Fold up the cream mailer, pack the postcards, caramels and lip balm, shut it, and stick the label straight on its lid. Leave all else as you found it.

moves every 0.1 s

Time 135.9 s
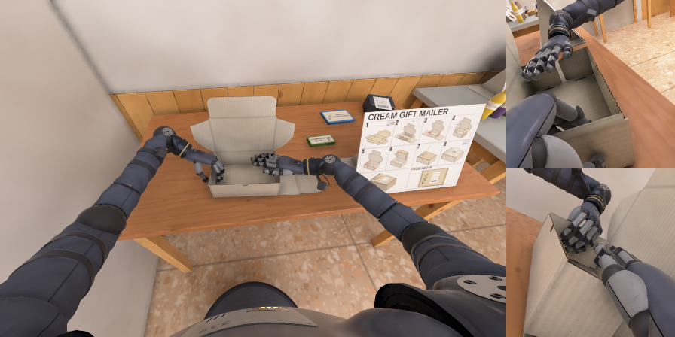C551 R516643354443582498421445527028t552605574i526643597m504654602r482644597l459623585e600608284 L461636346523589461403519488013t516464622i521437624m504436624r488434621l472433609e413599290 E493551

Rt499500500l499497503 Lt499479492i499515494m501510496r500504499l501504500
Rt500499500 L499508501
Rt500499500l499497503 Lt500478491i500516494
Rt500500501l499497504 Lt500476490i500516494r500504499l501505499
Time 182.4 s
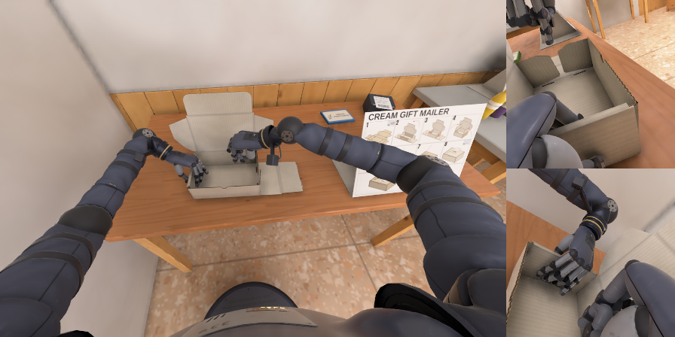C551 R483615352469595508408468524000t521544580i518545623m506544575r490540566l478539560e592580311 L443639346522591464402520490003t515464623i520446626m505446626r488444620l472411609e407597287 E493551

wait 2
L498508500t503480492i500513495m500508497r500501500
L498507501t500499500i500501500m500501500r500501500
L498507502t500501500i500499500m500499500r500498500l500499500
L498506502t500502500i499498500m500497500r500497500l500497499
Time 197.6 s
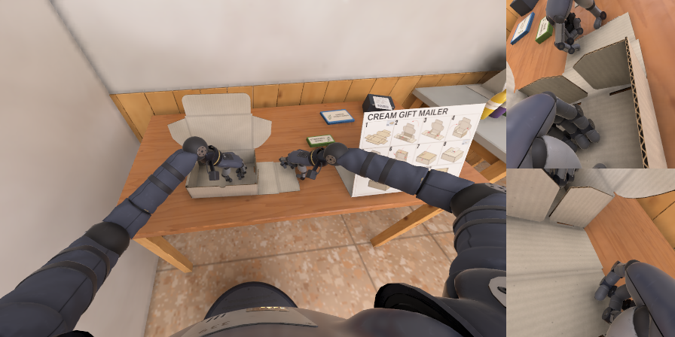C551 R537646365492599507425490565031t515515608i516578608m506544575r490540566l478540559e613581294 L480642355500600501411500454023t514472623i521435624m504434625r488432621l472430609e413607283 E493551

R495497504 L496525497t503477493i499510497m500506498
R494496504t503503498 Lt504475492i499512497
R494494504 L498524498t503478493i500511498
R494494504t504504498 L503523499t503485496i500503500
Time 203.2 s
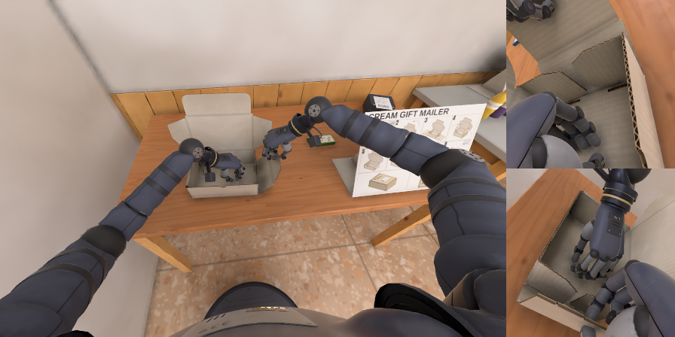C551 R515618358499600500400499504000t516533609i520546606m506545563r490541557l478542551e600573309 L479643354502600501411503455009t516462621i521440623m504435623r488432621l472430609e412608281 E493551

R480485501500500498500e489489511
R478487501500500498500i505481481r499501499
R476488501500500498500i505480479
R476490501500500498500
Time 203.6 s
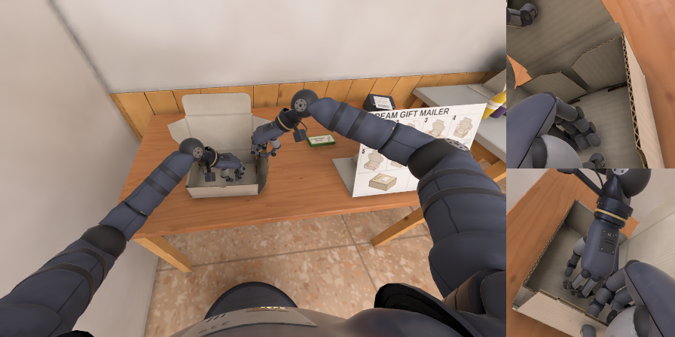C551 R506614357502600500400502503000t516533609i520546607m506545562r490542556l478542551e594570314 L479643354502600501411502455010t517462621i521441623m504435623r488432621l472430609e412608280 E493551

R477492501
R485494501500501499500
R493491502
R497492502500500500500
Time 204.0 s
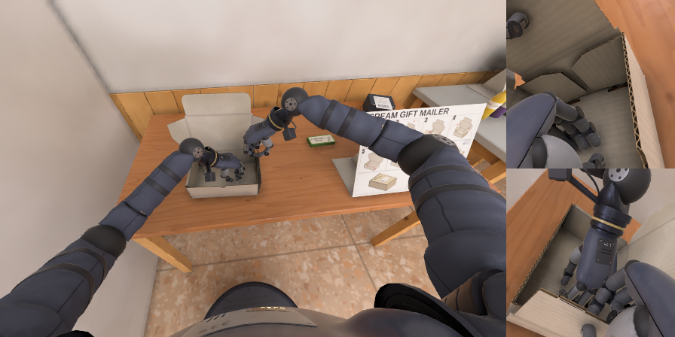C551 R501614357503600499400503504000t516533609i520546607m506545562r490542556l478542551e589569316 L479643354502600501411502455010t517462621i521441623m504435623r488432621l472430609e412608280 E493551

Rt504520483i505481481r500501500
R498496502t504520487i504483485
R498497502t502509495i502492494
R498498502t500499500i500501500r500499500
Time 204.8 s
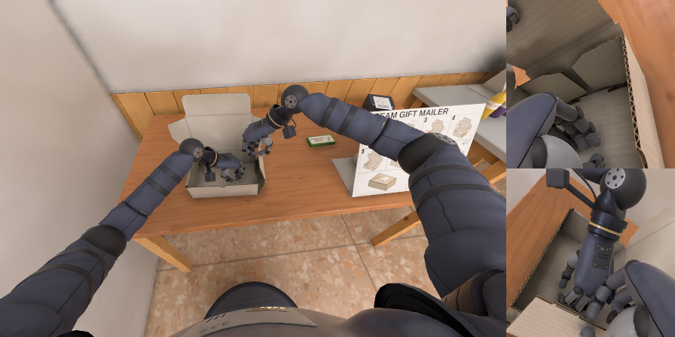C551 R501611357503600500400503504004t516529608i520550608m506545562r490542556l478542551e589569317 L479643354502600501411503455010t517462621i521440623m504435623r488432621l472430609e412608281 E493551

R502481504t500485498i497520500m500499506r500499504l500499502
R504472504t500486499m500500507r500497505l500499504
R503479503t500494498m500500506r500499506l500499503
R501493503t501504499m500500506l501497504 L493523499
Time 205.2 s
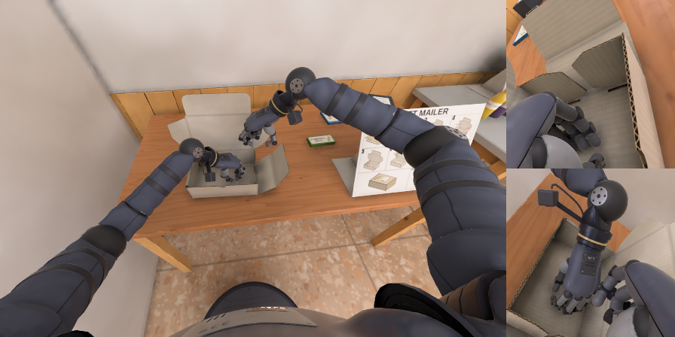C551 R502601357503600500400503504025t517516607i517569608m506544571r490539563l478540555e590565318 L479643354502600501411503455010t517462621i521440623m504435623r488432621l472430609e412608281 E493551

Rt501508499i500501500r500501503l501499504
Rt500506500r500500502l501499503
Rr500500502
Rl500500501
hold
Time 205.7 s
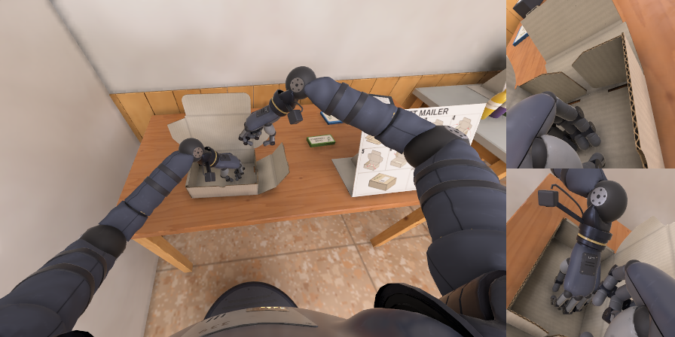C551 R502601357503600500400503504018t517524606i517570608m506544574r490540566l479539559e590564318 L479643354502600501411503455010t517462621i521440623m504435623r488432621l472430609e412608281 E493551

R498503505
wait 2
R499502503
hold
Ri500501501
Rt501496507i499506509m500500508r500500503
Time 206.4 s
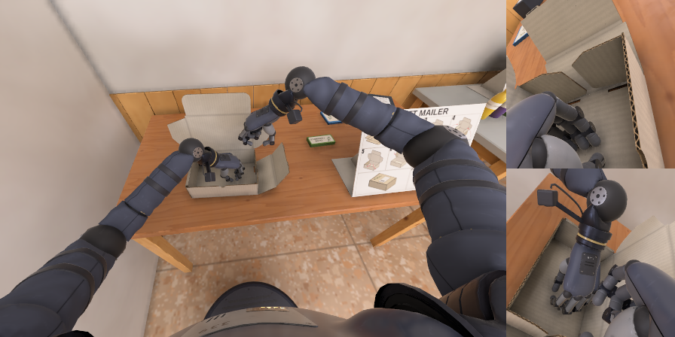C551 R502601357503600500400503504019t517524607i517570608m506544574r490540566l479539559e590565318 L479643354502600501411503455010t517462621i521440623m504435623r488432621l472430609e412608281 E493551

Rt502485515i500519516m498508529r500498517l502496509
Rt502473517i501530515m498536547r498519546l500505534
Rt498470509i503525507m498559540r495553552l496535548
Rt497479502i505512501m499554521r498566534l490563533
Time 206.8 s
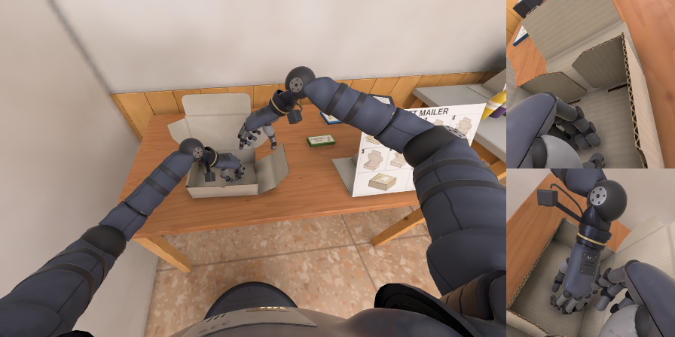C551 R502601357503600500400503504085t517494624i518602625m504587625r487571620l477555604e590564318 L479643354502600501411503455010t517462621i521440623m504435623r488432621l472430609e412608281 E493551

Ri504506499m501527503l492555511
Rt499496499m500510500r501519498l498530496
Rr500507499l501512495
Rl501507496
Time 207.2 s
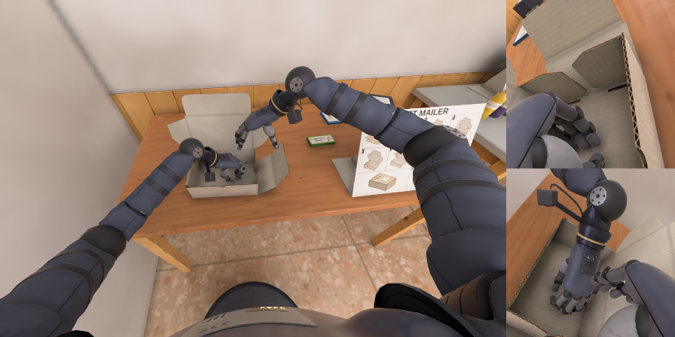C551 R502601357503600500400503504096t515488623i521606624m504606626r487605622l472601604e590564318 L479643354502600501411503455010t517462621i521440623m504435623r488432621l472430609e412608281 E493551

hold
hold
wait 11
Re497512499
Re493523498
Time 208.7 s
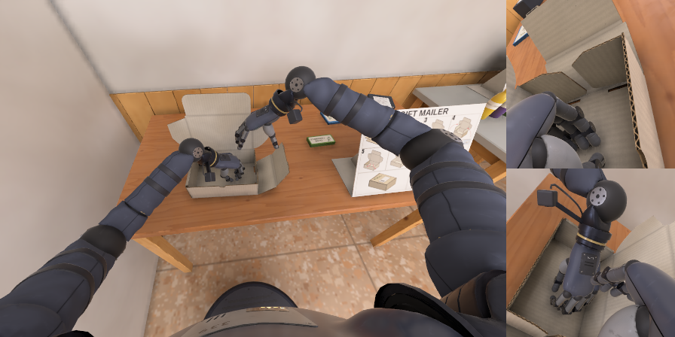C551 R502601357503600500400503504096t515487623i521606624m504606626r487607622l472603603e589566318 L479643354502600501411503455010t517462621i521440623m504435623r488432621l472430609e412608281 E493551

Re491524498
Re490522498
Re489523497
Re491517498
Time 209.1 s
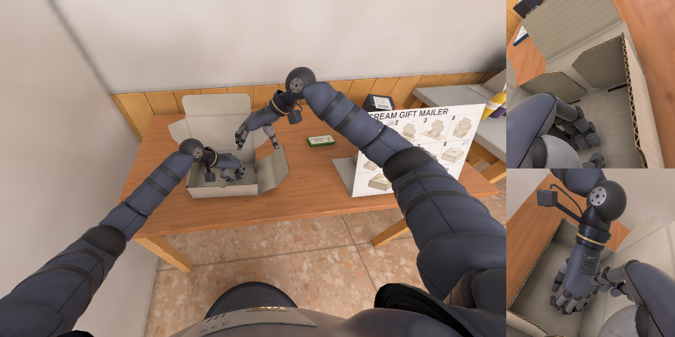C551 R502601357502600500400502504096t515487623i521606624m504606626r487607622l472603603e585577316 L479643354502600501411503455010t517462621i521440623m504435623r488432621l472430609e412608281 E493551

hold
hold
hold
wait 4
R511505501501507503500t500513501i500488501m500492499r500492500l500493504 L494515499
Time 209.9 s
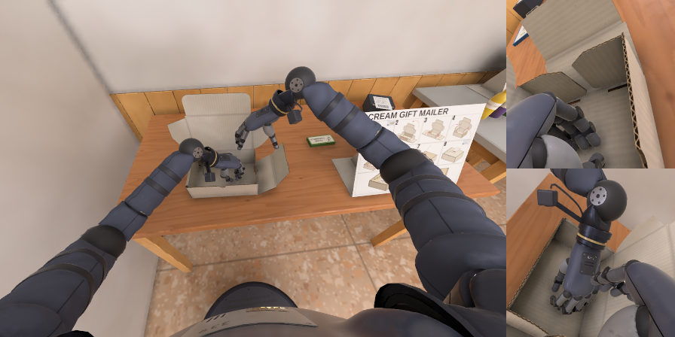C551 R502601357503600500400503504096t515487623i521606624m504606626r487607622l472603603e584579316 L479643354502600501411503455010t517462621i521440623m504435623r488432621l472430609e412608281 E493551

R522508498503514506500t500517501i500485501m500488499r500488500l500490505 L493507499
R527509496503516507500t500515501i500486501m500488500r500488500l500490505 L490500499499499502500
R526507494503516508500t500512500i500488500m500487500r500488500l500489503 L485496500499498502500
R525507493504516508500t500507500i500495500m500487500r500488500l500495502 L475495499
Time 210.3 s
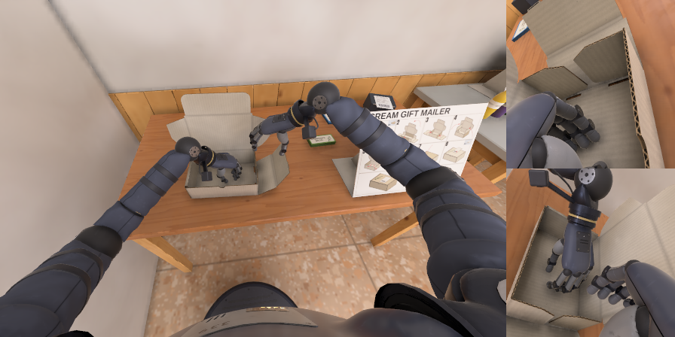C551 R512604354493600505404492526070t515505624i521588626m504592625r487593622l472590609e600583304 L475642352500600499411500454023t515471624i521434625m504433625r488432621l472430609e410607279 E493551

R525507493504516507500t500506500i500496500m500495500r500495500l500495500 L469495498500499500500t500503500i500499500
R526507493503516507500i500497500m500495500r500495500l500497500 L473501498
R527508493503516507500t500510500i500494500m500499500r500497500 L481507499
R527508493504516507500t500501500i500498500m500497500 L489511500
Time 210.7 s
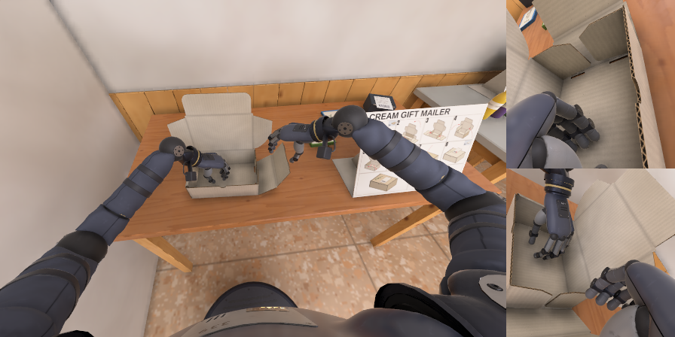C551 R524607352484598514415479548056t515512624i521582626m504583625r487584622l472585609e615584289 L464642352500600500412500453026t515474624i521433625m504433625r488432621l472430609e404606275 E493551

R526508493504515507500t500511499i500494500m500496500 L495513500
R525508493503515507500t500496500i500501500m500499500 L496518499t499500501
R523510495503515507500 L496522499
R519514499504514507500 L496523499
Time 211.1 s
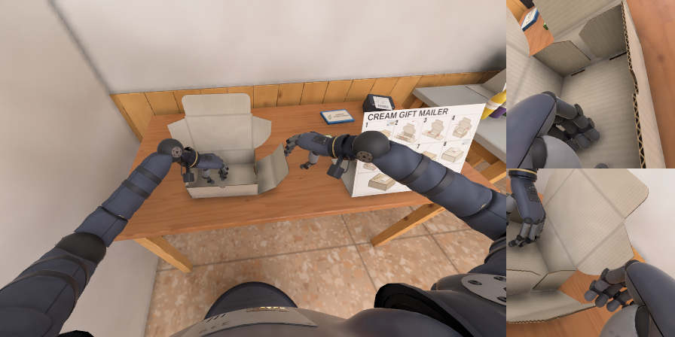C551 R535610350477594524431467565052t515514624i521581626m504582625r487583622l472585609e625581275 L463642353501600501412501453026t516473624i521432625m504433625r488432621l472430609e403606276 E493551

R514520503505511507500
R507530508506506508500 Lt498502501
R498536511507502508500 Li500502501
R486527509507501506500 L497523499t497502502
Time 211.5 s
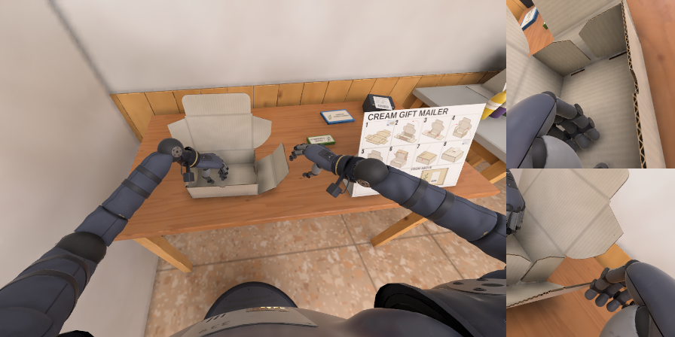C551 R538619351470589534443455568055t515512624i521582626m504582625r487583622l472585609e626585267 L463642353501600501412501453026t516473624i521432625m504433625r488432621l472430609e403606276 E493551

R476512505506500504500
R469497503504500503500 Lt497502501i499501500
R466488502 Lt496502501
R465486502501500501500 Lt496503501
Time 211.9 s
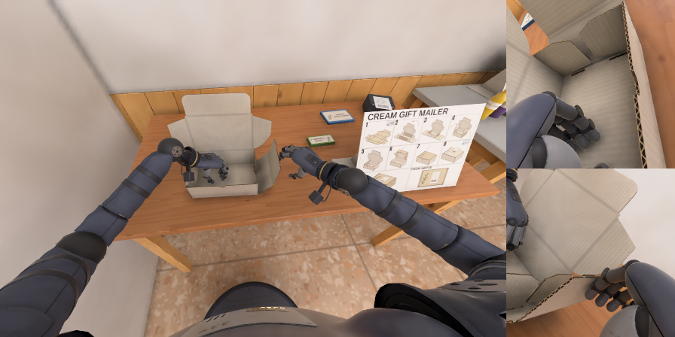C551 R526620352465584541446446564055t515512624i521582626m504582625r487583622l472585609e617599267 L463642353501600500412501453025t516473625i521433626m504433625r488432621l472430609e403606277 E493551

R465489502501499501500
R466495503501492501500 L496524499
R469500505501485501500
R473504505501482501500i500501500 Lt496504501
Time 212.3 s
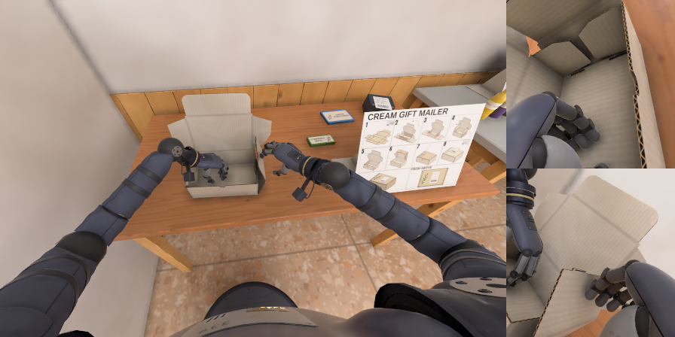C551 R511617352459582539440443557055t515512624i521582626m504582625r487583622l472585609e611603276 L463642353500600500412500453025t516472625i521433626m504433625r488432621l472430609e403606277 E493551

R475507505500482501500
R480510505499483500500 Lt496504500
R485511505498484499500
R489510505498486498500e499469528 Lt495505500
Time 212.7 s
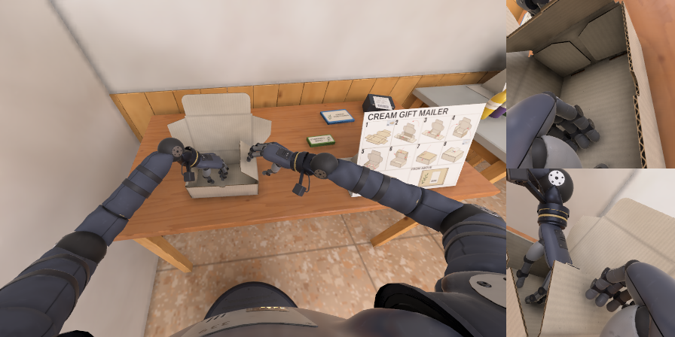C551 R502620351450582527427443539056t515512624i521583625m504582625r487583622l472585609e611589290 L463642353500600500412501453026t516473624i521433625m504433625r488432621l472430609e403606277 E493551

R492509505499488498500e494488517
R492510504499488498500e490505508
R492510503498487497500 Lt495503501
R493510503498484495500 Li501500500
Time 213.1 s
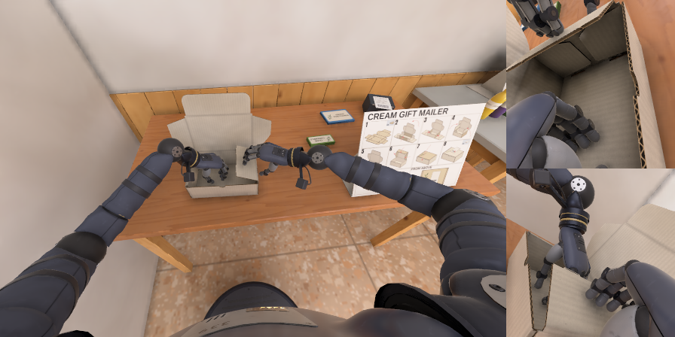C551 R499623352449584516420446526056t515512624i521583625m504582625r487583622l472585609e607588295 L463642353501600500412501453026t515474624i521434625m504433625r488432621l472430609e403606276 E493551

R494510503498482494500 Li501499500
R495509503498483493500i501499499
R496508503498485493500i500499500
R496507503499487494500
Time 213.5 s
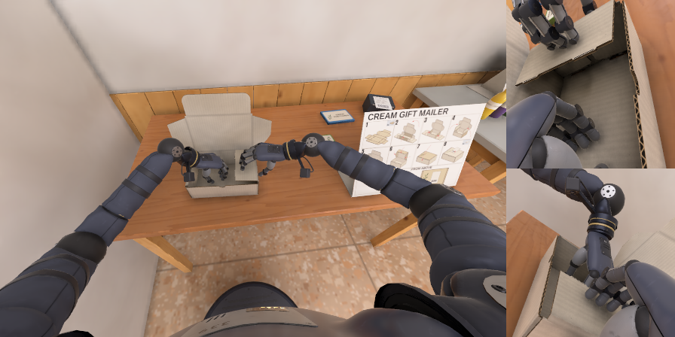C551 R498625351454589502411454505056t515512624i521582625m504583625r487583622l472585609e600590301 L463642353501600500412501452026t516473624i521432625m504433625r488432621l472430609e403606276 E493551

R497507503499490496500
R499505503m501499501 Lt494504501
hold
R499503503500500499500
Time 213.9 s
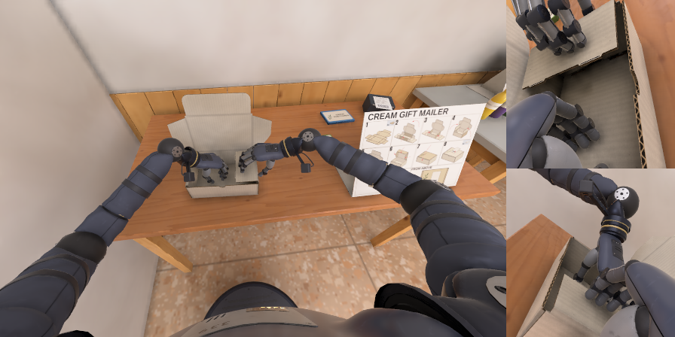C551 R497627351457590498410457497056t515512624i521582625m504583626r487583622l472585609e597590303 L463642353501600500412501452026t516473624i521432625m504433625r488432621l472430609e403606276 E493551

R499503503 Lt493505501
Li500501500
R499504503498499499500t500508500i500493500m500499500r500492500l500493500 Lt492510501i500496500m500495500r500496500l500496500
R500506504494497497500t500512500i500488500r500488500l500489500 Lt492511501i499495500m500494500
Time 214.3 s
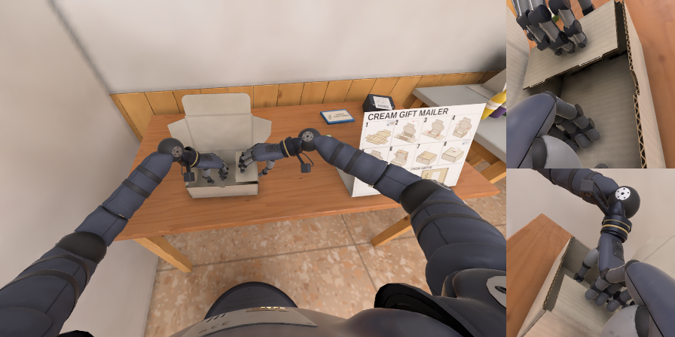C551 R498627351458591498409458497056t515512624i521582626m504583626r487583622l472584609e597590303 L463642353501600500412501452026t516473624i521432625m504433625r488432621l472430609e403606276 E493551

R500509504491497494500t500512500i500492500r500488500l500489500 Lt492512502
R500511505491498493500t500504499i500498499m500498499r500499500l500499500 Lt492513502i500495501m500496501
R500512504490499492500t500503499m500498499 Lt493514502i500495501
R499512504489499492500t500505499i500497500m500494500r500498499l500499500 Lt493515501
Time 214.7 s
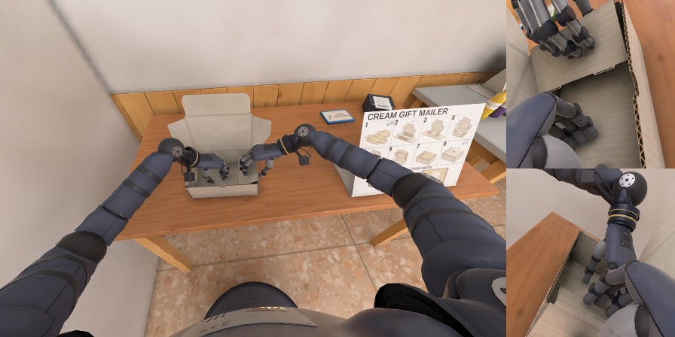C551 R498630351467593484406466498042t515521624i521575625m504581625r487576622l472576610e592589307 L463642353500600500412500452030t515473624i521429625m504428625r488428621l472426609e403606277 E493551

R499512505489499493500i500496500m500495500r500498500e486493512 Lt493516501
R500511506489499494500r500499500e486494511
R501510506489499494500t500504500i500497500m500497500r500499500l500497500 Lt492517501i501496501
R500510505489498494500t500504500i500497500m500497500 Lt492517501
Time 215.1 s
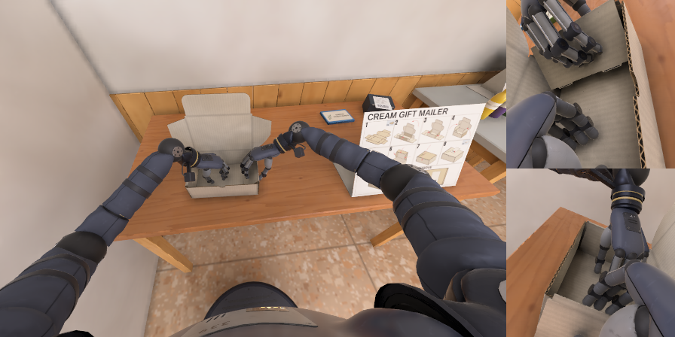C551 R499634351476592469403475501034t515525624i521571625m504576625r487575622l472573609e586587312 L463642353500600500412500452031t515474624i521429625m504428625r488428621l472426609e403606277 E493551

R499509504492499495500t500505499i500497500m500497500l501500500 Lt492518501m500499501
Rt500506498i500496499m500496499l500499500 Lt492518501i501495501
R499504503t500507498i500495499 Lt492519501
R499503503499500500500t500507499m500497500r500498500l499500500 Lt492519501
